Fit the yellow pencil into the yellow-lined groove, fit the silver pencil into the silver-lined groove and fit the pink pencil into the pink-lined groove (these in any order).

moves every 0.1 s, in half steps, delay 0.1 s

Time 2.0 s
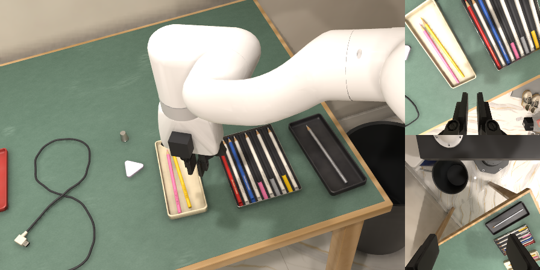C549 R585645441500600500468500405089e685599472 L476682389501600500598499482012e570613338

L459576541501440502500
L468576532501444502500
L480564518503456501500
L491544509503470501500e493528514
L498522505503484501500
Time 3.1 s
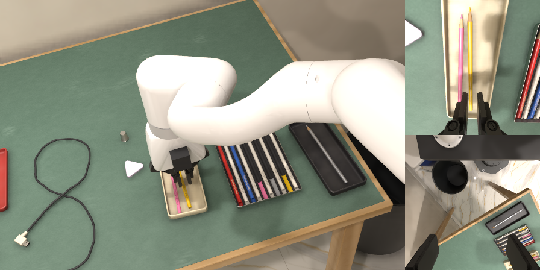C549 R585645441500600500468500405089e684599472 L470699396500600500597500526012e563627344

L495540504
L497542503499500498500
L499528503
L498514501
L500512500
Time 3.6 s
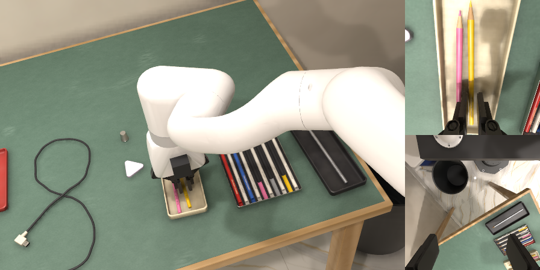C549 R585645441500600500468500405089e685599472 L469706396500600500597500526012e561630345

hold
hold
L500502500500500500488
hold
hold
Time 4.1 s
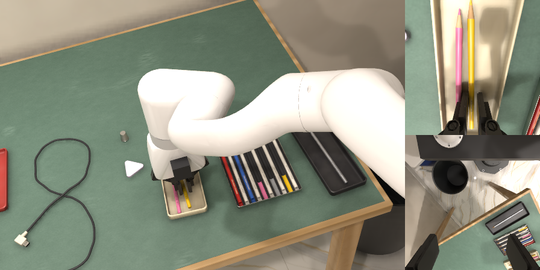C549 R585645441500600500468500405089e685599472 L469707396500600500597500526007e561630345

hold
hold
hold
L504488500
L510474502
L529452506498500501500
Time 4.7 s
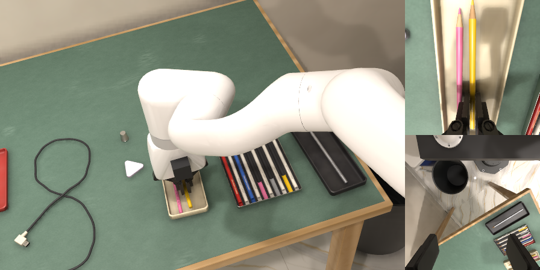C549 R585645441500600500468500405089e684599472 L470705396501600500597499526006e562629345

L555444510496500500500
L584450516
L603460519495500498500e584446506
L615474520493500499500
L619486520493502499500
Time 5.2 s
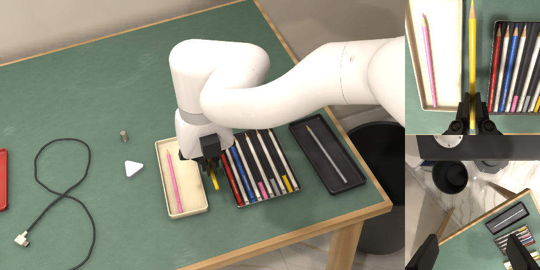C549 R585645441500600500468500405089e684599472 L492694400501600497597500526006e578617345

L618496518493502499500
L616508517494500496500
L606520520495500498500e564480495
L591530516495500498500e553492500
L559532508
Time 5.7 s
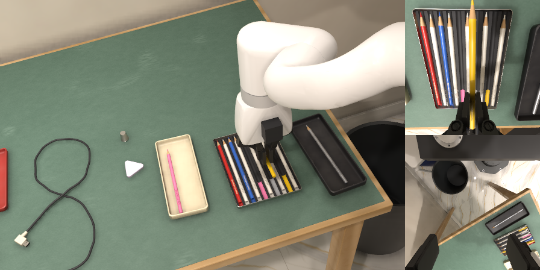C549 R585645441500600500468500405089e684599472 L517698404502600493597500525006e595609343

L530526504497500499500
L510518502
hold
hold
hold
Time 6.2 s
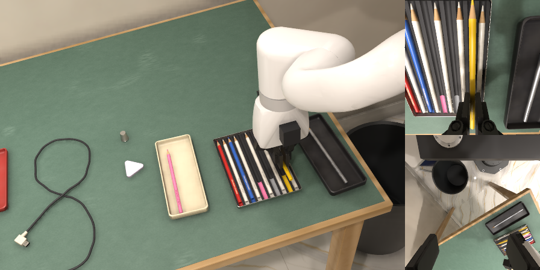C549 R585645441500600500468500405089e685599472 L519701404502600492597500525006e597610343

hold
L499506498500502500500
L498512495497502499500
L498518495
L498516496
L500512500
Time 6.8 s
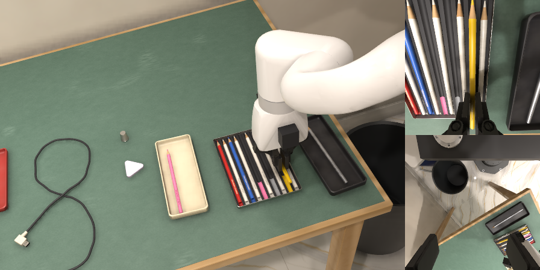C549 R585645441500600500468500405089e685599472 L519703403503600490597500524006e596611344

L500510500500500500510
L500506500500500500506
L500502500
hold
hold
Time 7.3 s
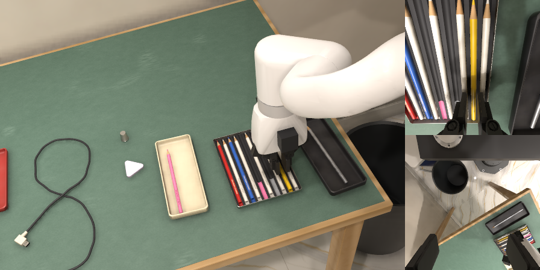C549 R585645441500600500468500405089e684599472 L519705403503600490597500524012e596611345

hold
L505490502
L511480504
L533468514503498501500
L553466520505494502500
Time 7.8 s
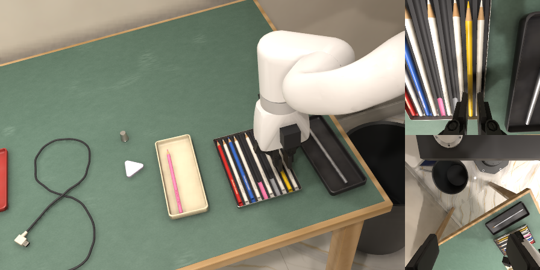C549 R585645441500600500468500405089e685599472 L523701405502600492597500525012e597609343

L580470530510492502500e548470471
L586480533511490504500
L585502532508490503500
L572514528508490503500
L548522518
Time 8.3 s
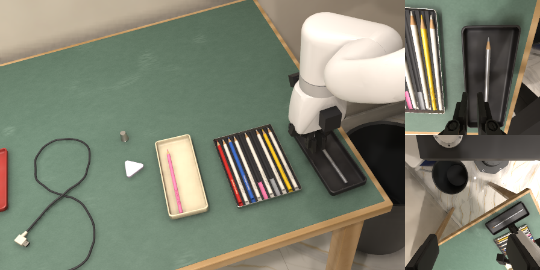C549 R585645441500600500468500405089e684599472 L540699411501600499595500532012e608604337

L527520510503496503500
L508514503
hold
hold
hold
L498510501501500497500
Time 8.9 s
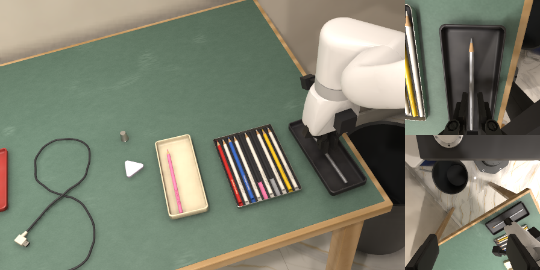C549 R585645441500600500468500405089e685599472 L543702412499600500594501534012e610604337

L497518503
L495524502
L499520503
L498516501
L500514500
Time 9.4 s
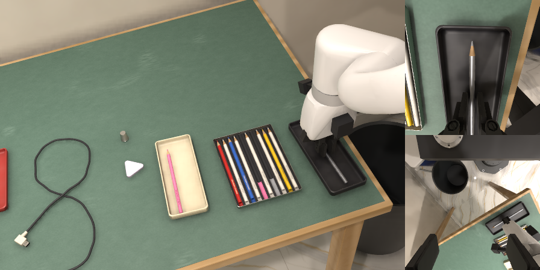C549 R585645441500600500468500405089e685599472 L543706413500600500594499534012e609606339

hold
hold
L500500500500500500488
hold
hold
